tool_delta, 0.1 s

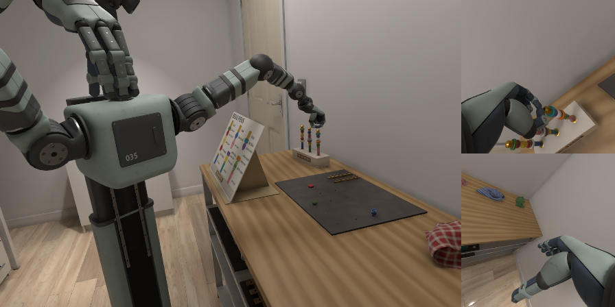R -148 15 373, 0 100 0, 70 0 -71, 81, tips 13 -10 103, 18 89 104, 3 90 105, -11 90 102. L 359 312 1322, 1 100 0, -90 1 -44, 0, tips 15 -33 89, 16 -46 90, 5 -37 59, -8 -34 53. Base. Camera 482, -3 28 96, 100 9 0

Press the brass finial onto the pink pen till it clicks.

R499500500500500500500 L498501497t500502502i500498502m500501503r500500503 B500500500
